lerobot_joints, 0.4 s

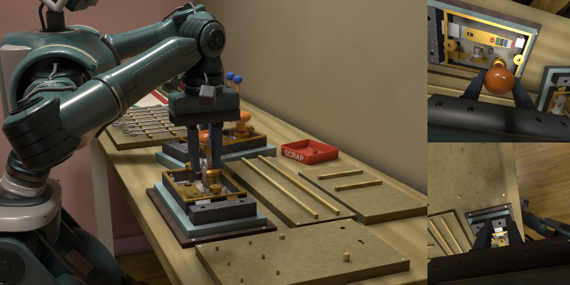R joints 91 91 -68 125 -76 109 115, 302 -388 144, -1 1 -100, -98 -19 1, 26. L joints 106 -9 -91 85 -73 88 -75, 337 -142 114, 0 0 -100, -19 98 0, 51. Torso joints 327. Base. Camera 201 -1373 460, 11 96 -27, 99 -13 -3
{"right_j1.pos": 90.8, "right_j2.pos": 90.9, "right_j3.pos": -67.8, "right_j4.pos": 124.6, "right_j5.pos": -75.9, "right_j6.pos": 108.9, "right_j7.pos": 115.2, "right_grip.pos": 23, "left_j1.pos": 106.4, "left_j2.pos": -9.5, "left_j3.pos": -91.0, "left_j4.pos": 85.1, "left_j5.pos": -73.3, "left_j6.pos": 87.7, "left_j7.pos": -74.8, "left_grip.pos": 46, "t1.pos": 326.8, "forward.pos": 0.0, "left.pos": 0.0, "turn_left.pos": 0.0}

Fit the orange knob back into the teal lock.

{"right_j1.pos": 90.8, "right_j2.pos": 90.9, "right_j3.pos": -67.8, "right_j4.pos": 124.6, "right_j5.pos": -75.9, "right_j6.pos": 108.9, "right_j7.pos": 115.2, "right_grip.pos": 23, "left_j1.pos": 105.7, "left_j2.pos": -9.7, "left_j3.pos": -91.6, "left_j4.pos": 85.0, "left_j5.pos": -73.9, "left_j6.pos": 87.2, "left_j7.pos": -74.8, "left_grip.pos": 37, "t1.pos": 326.9, "forward.pos": 0.0, "left.pos": 0.0, "turn_left.pos": 0.0}
